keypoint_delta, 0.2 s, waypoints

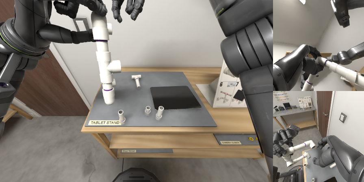R -28 29 328, -27 80 -54, -83 10 56, 41, tips 15 20 124, 23 76 125, 6 77 125, -10 41 65, -21 39 59. L -68 27 207, 95 17 26, -25 91 32, 24, tips 16 -27 124, 24 -68 125, 6 -64 124, -10 -43 56, -22 -42 51. Base. Head 0 35. Camera 410, 0 71 71, 100 0 0

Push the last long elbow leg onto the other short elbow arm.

R543514527464474484476473486t500501500i500499499m500499500r500500501l500500500 L494473540501485506494514516t501484496i498511497m500503499r500500500l501500500 B500500500 E499500
